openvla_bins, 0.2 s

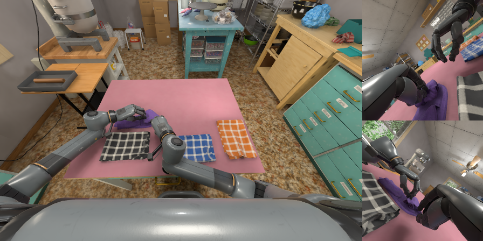R -121 32 607, -22 11 97, -38 -92 2, 6, tips 17 35 123, 25 58 125, 6 58 125, -14 59 121. L -213 -17 676, 52 23 83, -69 68 24, 0, tips 16 -45 121, 24 -55 124, 6 -54 124, -13 -49 121. Base. Head 0 54. Camera 695, 0 -58 -81

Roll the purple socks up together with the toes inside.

128 128 128 128 128 128 17 128 128 128 128 128 128 128 128 128 128 128 128 133 125 130 131 129 122 0 128 128 128 128 128 128 128 128 128 128 128 128 128 128 128 128 128
